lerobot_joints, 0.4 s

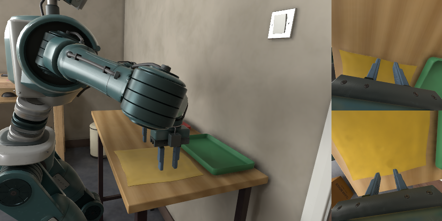R joints 70 67 -90 127 72 -81 -26, 337 -260 46, 0 -1 -100, 100 -4 0, 36. L joints 76 11 -95 100 75 -86 -2, 364 -27 41, 0 2 -100, 100 -4 0, 36. Torso joints 382. Base. Camera 54 -825 376, 41 88 -24, 91 -40 7
{"right_j1.pos": 69.9, "right_j2.pos": 67.2, "right_j3.pos": -89.7, "right_j4.pos": 127.3, "right_j5.pos": 72.2, "right_j6.pos": -81.1, "right_j7.pos": -25.8, "right_grip.pos": 33, "left_j1.pos": 75.7, "left_j2.pos": 10.9, "left_j3.pos": -94.9, "left_j4.pos": 100.4, "left_j5.pos": 74.8, "left_j6.pos": -86.2, "left_j7.pos": -1.5, "left_grip.pos": 32, "t1.pos": 382.1, "forward.pos": 0.0, "left.pos": 0.0, "turn_left.pos": 0.0}

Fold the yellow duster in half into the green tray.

{"right_j1.pos": 67.0, "right_j2.pos": 66.2, "right_j3.pos": -91.1, "right_j4.pos": 125.4, "right_j5.pos": 68.8, "right_j6.pos": -78.2, "right_j7.pos": -25.8, "right_grip.pos": 33, "left_j1.pos": 73.0, "left_j2.pos": 7.0, "left_j3.pos": -96.8, "left_j4.pos": 97.8, "left_j5.pos": 71.9, "left_j6.pos": -84.6, "left_j7.pos": 0.5, "left_grip.pos": 32, "t1.pos": 382.1, "forward.pos": 0.1, "left.pos": -0.1, "turn_left.pos": 0.0}
